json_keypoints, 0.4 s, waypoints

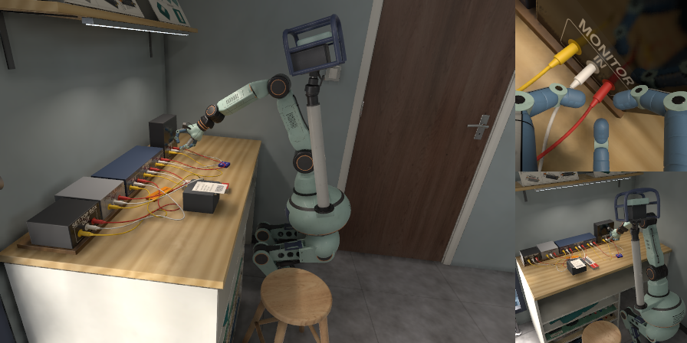R 629 -24 54, 69 9 -71, 29 -95 16, 33, tips 0 -27 132, 20 12 132, -20 12 132. Base. Camera 155 1435 569, 4 -92 -39, -99 -7 7
{"arm": {"points": [545.3, -35.3, 139.9, 621.0, 0.9, 50.2, 636.3, -49.5, 58.5], "thumb": [0.0, -27.5, 132.4], "index": [19.9, 11.6, 132.4], "middle": [-20.2, 11.9, 132.1]}, "base": [0.0, 0.0, 0.000]}

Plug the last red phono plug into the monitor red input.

{"arm": {"points": [501.3, -73.8, 175.3, 572.0, -41.5, 80.3, 588.6, -89.3, 90.5], "thumb": [0.0, -23.8, 132.9], "index": [19.9, 11.9, 132.2], "middle": [-20.1, 11.9, 132.0]}, "base": [0.1, 0.0, 0.000]}
